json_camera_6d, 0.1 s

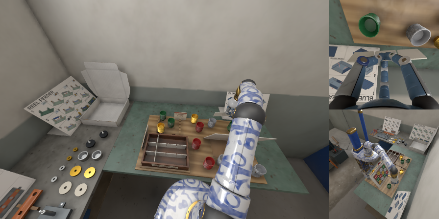R 462 23 850, 2 61 79, -85 -41 34, 0, tips 0 -5 146, 6 3 146, -8 6 146. Base. Camera 1566, 0 -73 -68
{"arm": {"position": [0.462, 0.023, 0.850], "rotation": [-0.529, 0.679, -0.508, -0.848, -0.407, 0.339], "gripper": 0.000, "thumb": [0.000, -0.005, 0.146], "index": [0.006, 0.003, 0.146], "middle": [-0.008, 0.006, 0.146]}, "base": [0.000, 0.000, 0.000]}

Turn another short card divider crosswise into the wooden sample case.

{"arm": {"position": [0.418, 0.032, 0.827], "rotation": [-0.397, 0.718, -0.571, -0.918, -0.298, 0.263], "gripper": 0.042, "thumb": [0.000, 0.024, 0.123], "index": [-0.028, -0.016, 0.112], "middle": [0.027, -0.016, 0.112]}, "base": [0.000, 0.000, 0.000]}
